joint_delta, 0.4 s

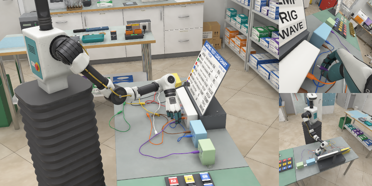R joints 30 8 59 -28 -103 116, 470 -413 43, 6 -4 -100, -54 -84 0, 7, tips 15 35 124, 23 57 125, 6 58 124, -10 43 56, -22 42 51. Torso joints 451. Base. Camera -586 -1514 969, 53 72 -44, 79 -62 -6

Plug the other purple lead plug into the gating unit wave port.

R505501490501505505493t503522492i498490496m499491496r500499500l501500500 B500500500
